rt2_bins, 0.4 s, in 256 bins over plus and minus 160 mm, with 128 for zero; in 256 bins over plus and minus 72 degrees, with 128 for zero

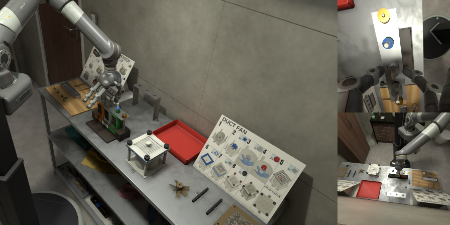R 378 -363 183, 0 0 -100, -64 77 0, 41, tips 0 -33 176, 30 124 157, 0 31 178, -30 124 157. Base. Camera -779 -708 978, 82 2 -57, 11 -99 13

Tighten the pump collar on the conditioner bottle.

0 128 128 125 128 128 177 186 128 128 128 128 128 128 128 128 128 128 128 128 128 128 128
